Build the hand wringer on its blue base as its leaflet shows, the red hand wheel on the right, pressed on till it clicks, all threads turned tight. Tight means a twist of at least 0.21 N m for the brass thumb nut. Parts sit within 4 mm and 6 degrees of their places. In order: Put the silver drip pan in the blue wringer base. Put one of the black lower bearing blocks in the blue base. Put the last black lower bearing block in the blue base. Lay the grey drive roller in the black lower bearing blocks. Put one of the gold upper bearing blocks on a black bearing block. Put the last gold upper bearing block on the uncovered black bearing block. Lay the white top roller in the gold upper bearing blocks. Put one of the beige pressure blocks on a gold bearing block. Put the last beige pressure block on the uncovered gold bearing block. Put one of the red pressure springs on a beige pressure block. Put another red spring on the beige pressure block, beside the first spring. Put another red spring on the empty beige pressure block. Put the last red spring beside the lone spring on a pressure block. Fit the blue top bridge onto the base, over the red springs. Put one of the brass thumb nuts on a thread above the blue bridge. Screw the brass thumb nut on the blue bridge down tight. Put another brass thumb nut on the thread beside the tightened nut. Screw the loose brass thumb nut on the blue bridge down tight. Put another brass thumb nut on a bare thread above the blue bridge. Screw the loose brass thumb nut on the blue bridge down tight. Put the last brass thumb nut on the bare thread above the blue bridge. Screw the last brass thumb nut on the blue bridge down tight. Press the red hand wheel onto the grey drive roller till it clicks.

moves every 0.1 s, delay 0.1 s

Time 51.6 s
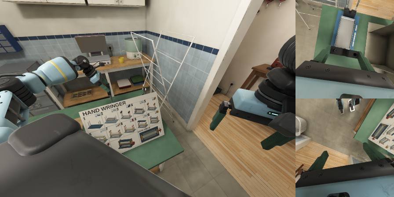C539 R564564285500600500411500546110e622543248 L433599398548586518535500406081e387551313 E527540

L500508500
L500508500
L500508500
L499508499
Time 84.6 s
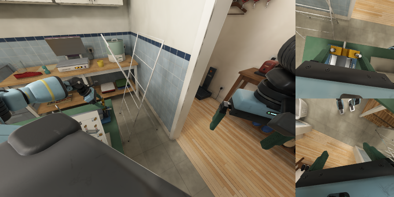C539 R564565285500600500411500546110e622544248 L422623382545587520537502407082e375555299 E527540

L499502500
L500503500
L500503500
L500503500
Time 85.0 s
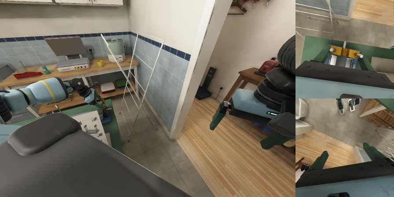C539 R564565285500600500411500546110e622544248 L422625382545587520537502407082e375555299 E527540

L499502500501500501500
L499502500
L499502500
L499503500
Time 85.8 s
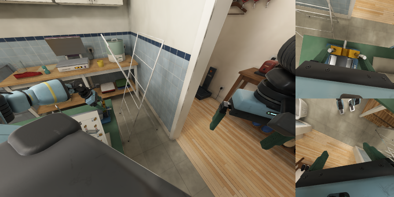C539 R564565285500600500411500546110e622544247 L422628382545587520536503407082e376557300 E527540

L500501499
L500502499
L500501500501500500500
hold
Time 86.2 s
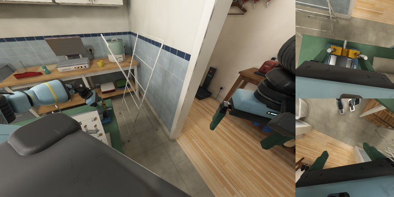C539 R564565285500600500411500546110e623544248 L422629382545587519536502407082e376558300 E527540

hold
L500497500501500500500
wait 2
L499498500
hold
L499498500500500501500
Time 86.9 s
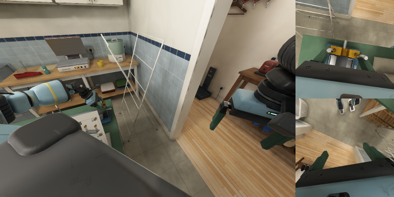C539 R564565285500600500411500546110e623544248 L422629382545587520536503407082e376558300 E527540

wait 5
L500498499
hold
hold
hold
hold
L500498500
hold
hold
hold
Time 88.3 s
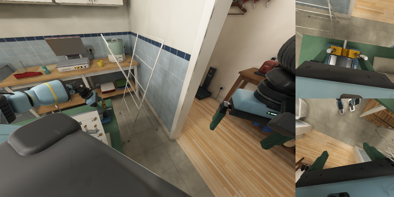C539 R564565285500600500411500546110e623544248 L422629382544588520536503407082e376558300 E527540

L500498499499500499500
L501499499499500497500
L501502499499501497500
L500505499
hold
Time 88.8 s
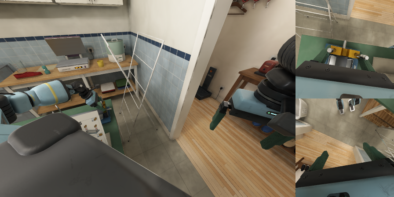C539 R564565285500600500411500546110e623544248 L422630382547587518536501407082e377559300 E527540

L501501500500500500512
hold
hold
L499501499
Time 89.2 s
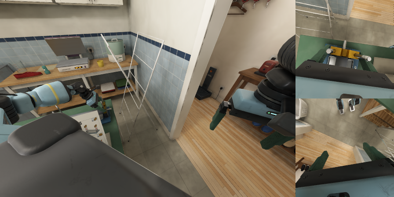C539 R564565285500600500411500546110e622544248 L422631382547586518535501406094e377560301 E527540

hold
hold
hold
L498489499
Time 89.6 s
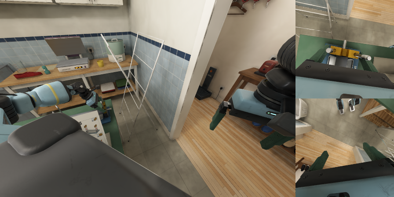C539 R564565285500600500411500546110e622544248 L422631382547587518535500406094e377559301 E527540

L496477498
L493463498
L492455497
L491452497
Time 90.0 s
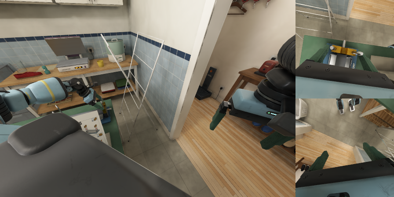C539 R564565285500600500411500546110e622544248 L420622381547587518535500406094e375555299 E527540

L492455497
L494466498
L496478498499499500500
L498489499
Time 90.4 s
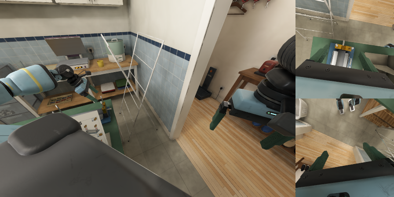C539 R564565285500600500411500546110e622544248 L417603380546587518535501406094e373547296 E527540

L499496500500500500500
hold
hold
B499501501
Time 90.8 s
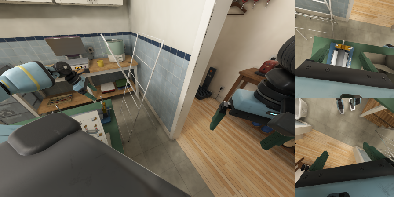C539 R564565285500600500411500546110e622544248 L416601380546587518536500407094e372546295 E527540

B495505504
B489511507
B484516511
B478521515
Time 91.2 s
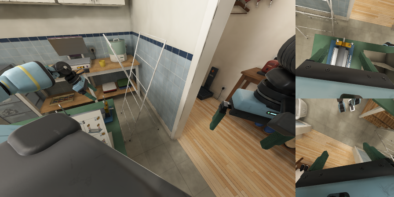C539 R564565285499600500411499545110e623544247 L416601379546587518536500407094e373546295 E527540

B474526519
B470529522
B467532523
B464534525
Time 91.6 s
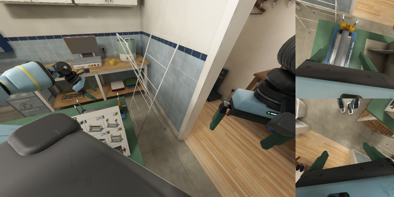C539 R564565285500600500411500546110e625544247 L416601380546587518536500407094e375546297 E527540

B463535526
B463535526
L500500500 B464535525
B465534525
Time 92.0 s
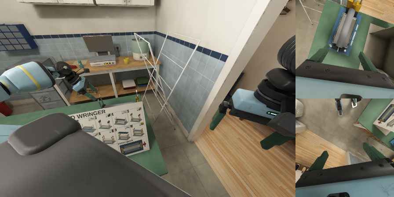C539 R564564285500600500411500546110e626544247 L417601380547587518535500407094e376546297 E527540

B467532524
B470529521
B474525518
B479520515
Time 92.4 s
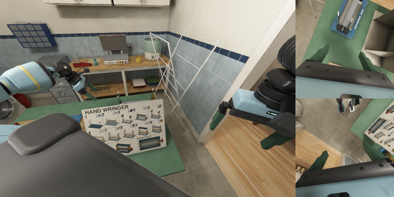C539 R564564285500600500411500546110e625544248 L417601380547587518535500406094e375546297 E527540

B485515511
B490510507
B495505504
hold
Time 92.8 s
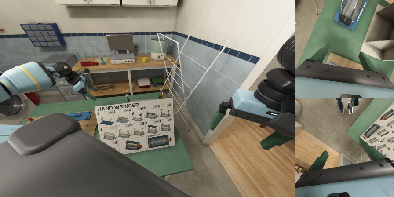C539 R564564285500600500411500546110e623544248 L417601380547587518535500406094e373546296 E527540

hold
hold
hold
hold
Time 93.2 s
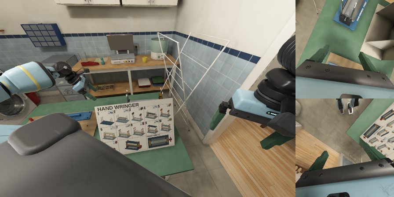C539 R564565285500600500411500546110e622544248 L416601380546587518536500407094e372546295 E527540

L492503492
L484506482
L475509472500501500500
L469512464500502500500
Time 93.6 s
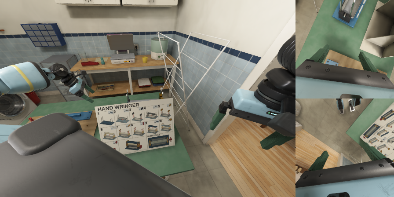C539 R564565285500600500411500546110e622544248 L412603375546587518535500406094e371541292 E527540

L465514460500503499500
L464514459500503499500
L464515459500503500500
L465515459499503500500
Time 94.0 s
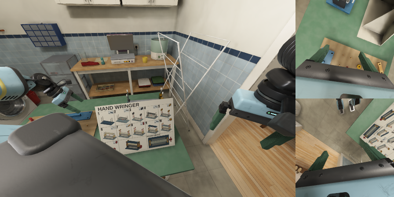C539 R564565285500600500411500546110e622544248 L395610356547587516531501405094e368527278 E527540

L465515459499503500500
L465515459
L464515458500502500500
L465515458500503499500
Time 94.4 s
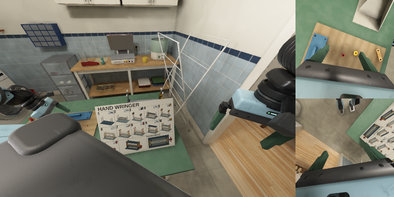C539 R564565285500600500411500546110e622544248 L382616341547587514528500404094e367524271 E527540

L465514458499503499500
L466514458499503500500
L465514459
L466514458500502500500
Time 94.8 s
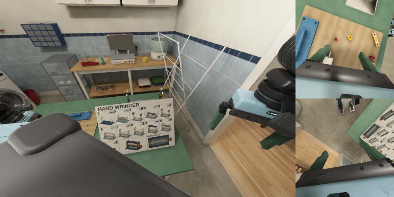C539 R564565285500600500411500546110e622544248 L367622323549587512524500403094e365525262 E527540

L466514458500503500500
L466514458499503500500
L466514458499502500500
L466514457500502500500
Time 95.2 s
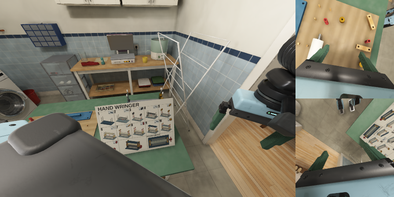C539 R564565285500600500411500546110e622544248 L352628305549586511521500402094e363528256 E527540

L466514458500502500500
L466514458499502500500
L468514460499502500500e497528487
L472513465500502500500e498533482
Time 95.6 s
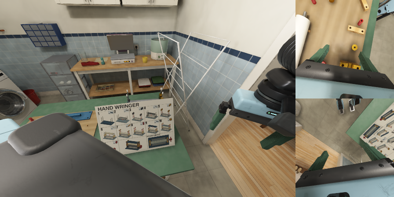C539 R564565285500600500411500546110e622544248 L337634287550586509518500402094e362537252 E527540

L479512473500502500500e499531485
L486509482e500523491
L494505492e501511496
Le501503499
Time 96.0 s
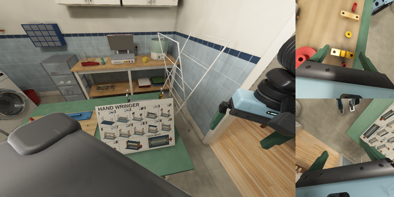C539 R564565286500600500411500545110e623544248 L329638277550586509516501401094e361549246 E527540

hold
hold
L499500500
hold
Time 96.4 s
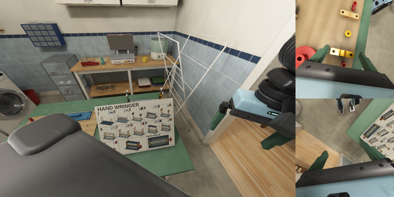C539 R564564285500600500411500546110e622544248 L328638276550586509516500401094e361550245 E527540

hold
hold
hold
L498508502e500511501
L496515504e501522502
